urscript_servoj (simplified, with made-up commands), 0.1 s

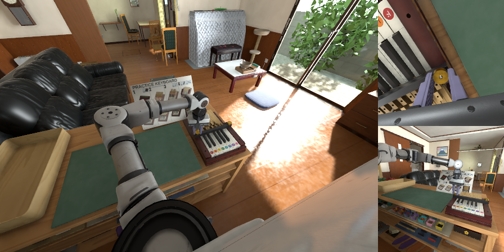R joints -19 96 99 101 86 80 115, 685 -256 102, 0 1 -100, 27 96 1, 26. Torso joints 630. Base. Camera 245 -29 663, 65 -25 -72, -37 -93 0
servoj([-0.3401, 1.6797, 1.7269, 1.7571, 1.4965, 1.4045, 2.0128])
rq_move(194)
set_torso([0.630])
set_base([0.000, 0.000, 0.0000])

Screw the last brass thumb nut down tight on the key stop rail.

servoj([-0.3433, 1.6775, 1.7227, 1.7576, 1.4934, 1.4014, 2.0237])
rq_move(159)
